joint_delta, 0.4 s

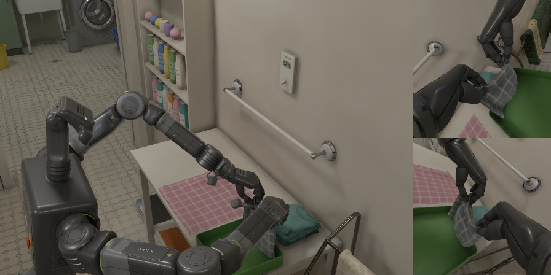R joints 112 53 -108 84 123 -37 -25, 627 -219 905, 11 23 -97, 71 66 24, 0, tips 15 38 126, 21 51 126, 4 52 127, -12 47 121, -28 49 109. L joints 133 -7 -142 77 90 -12 65, 631 -117 906, 19 -13 -97, -79 56 -24, 0, tips 18 -46 121, 21 -61 126, 4 -58 125, -13 -53 122, -28 -54 109. Torso joints 185. Base. Camera 1 -1091 1841, 37 78 -50, 90 -44 -2

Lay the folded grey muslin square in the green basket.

R518547442607431545571500t504537482i498480491m501487493l500501500 L455555590596262391666500t501481490i499518492m501509496r500501500l500500500 T498 B500500500
